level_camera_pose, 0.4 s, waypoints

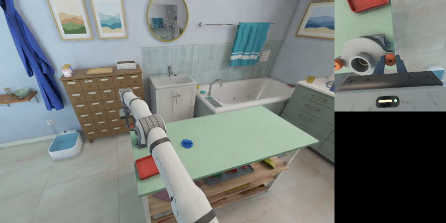R -236 600 738, 0 100 0, -96 0 -27, 29. Camera 1598, 0 55 83, 100 0 0
R441650435500600500404500473029

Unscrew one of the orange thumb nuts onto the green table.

R441650435500600500404500473042
